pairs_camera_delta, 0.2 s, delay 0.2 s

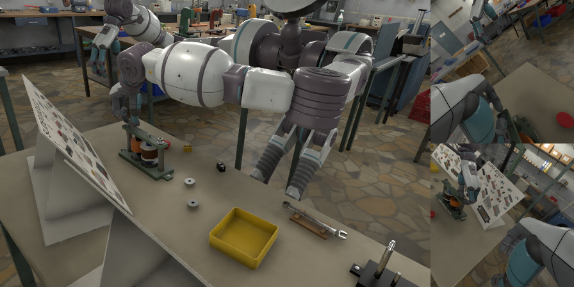R -416 -286 1142, -7 88 47, -37 41 -83, 51, tips 21 22 153, 30 93 155, 6 94 154. L -278 -61 931, -7 89 46, 71 37 -60, 5, tips 24 -40 133, 27 -77 135, 9 -54 92. Base. Camera 514, 7 -88 -47

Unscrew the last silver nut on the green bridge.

R: position x=+0 y=+0 z=+0 grip=-1 thumb thumb_x=+0 thumb_y=+0 thumb_z=+0 index index_x=+0 index_y=+0 index_z=+0 middle middle_x=+0 middle_y=+0 middle_z=+0 | L: position x=-2 y=-1 z=+1 rotation rx=-2.6 ry=+36.5 rz=+18.7 grip=+1 thumb thumb_x=+0 thumb_y=+0 thumb_z=+0 index index_x=+1 index_y=+0 index_z=+0 middle middle_x=+0 middle_y=+0 middle_z=+0 | base forward=+0 left=+0 turn_left=+0.0
